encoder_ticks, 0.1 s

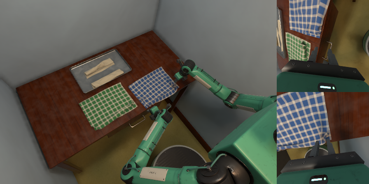R joints 26 18 -24 89 23 -99 23, 618 -231 904, 13 -1 -99, -1 -100 0, 26. L joints 31 30 -71 106 9 -76 -16, 523 96 864, 52 -2 -85, -85 -5 -52, 35. Torso joints 809. Base. Camera 248 516 1996, 36 -34 -87, -57 -82 9
2340,2252,1773,3058,2312,927,2315,26,2400,2395,1241,3256,2156,1182,1865,35,809,0,0,2048

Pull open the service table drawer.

2342,2253,1775,3066,2314,917,2316,26,2373,2421,1228,3275,2082,1211,1891,35,809,0,0,2048
